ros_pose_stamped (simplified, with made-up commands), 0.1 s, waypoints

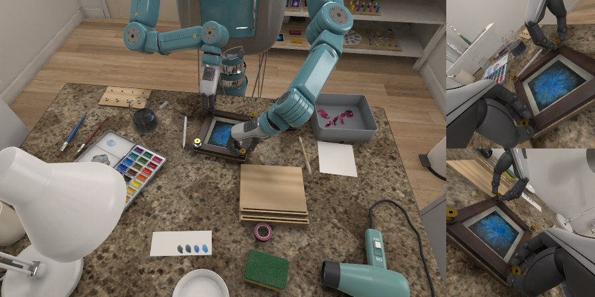R 433 -22 47, 0 0 -100, 99 -15 0, 11, tips 16 33 124, 25 59 125, 7 58 125. L 602 98 49, 0 0 -100, -2 100 0, 11, tips 16 -33 124, 25 -57 125, 6 -60 126. Base. Camera 1071 98 672, -60 -8 -80, -12 99 0
right_pose: {position: {x: 0.4331, y: -0.0218, z: 0.0473}, orientation: {x: 0.760, y: 0.650, z: 0.000, w: 0.001}}
right_gripper: {position: 0.0106}
right_thumb: {thumb_x: 0.0160, thumb_y: 0.0331, thumb_z: 0.1238}
right_index: {index_x: 0.0245, index_y: 0.0591, index_z: 0.1253}
right_middle: {middle_x: 0.0067, middle_y: 0.0583, middle_z: 0.1254}
left_pose: {position: {x: 0.6022, y: 0.0980, z: 0.0491}, orientation: {x: 0.010, y: -1.000, z: -0.001, w: 0.001}}
left_gripper: {position: 0.0107}
left_thumb: {thumb_x: 0.0155, thumb_y: -0.0331, thumb_z: 0.1239}
left_index: {index_x: 0.0246, index_y: -0.0574, index_z: 0.1255}
left_middle: {middle_x: 0.0060, middle_y: -0.0603, middle_z: 0.1257}
base: {forward: 0.0000, left: 0.0000, turn_left: 0.000}

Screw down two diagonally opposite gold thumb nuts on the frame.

right_pose: {position: {x: 0.4333, y: -0.0216, z: 0.0480}, orientation: {x: 0.739, y: 0.673, z: 0.000, w: 0.001}}
right_gripper: {position: 0.0133}
right_thumb: {thumb_x: 0.0160, thumb_y: 0.0311, thumb_z: 0.1238}
right_index: {index_x: 0.0246, index_y: 0.0611, index_z: 0.1253}
right_middle: {middle_x: 0.0067, middle_y: 0.0603, middle_z: 0.1254}
left_pose: {position: {x: 0.6022, y: 0.0975, z: 0.0497}, orientation: {x: 0.041, y: -0.999, z: -0.001, w: 0.001}}
left_gripper: {position: 0.0139}
left_thumb: {thumb_x: 0.0145, thumb_y: -0.0318, thumb_z: 0.1239}
left_index: {index_x: 0.0246, index_y: -0.0594, index_z: 0.1255}
left_middle: {middle_x: 0.0060, middle_y: -0.0623, middle_z: 0.1257}
base: {forward: 0.0001, left: -0.0002, turn_left: 0.000}
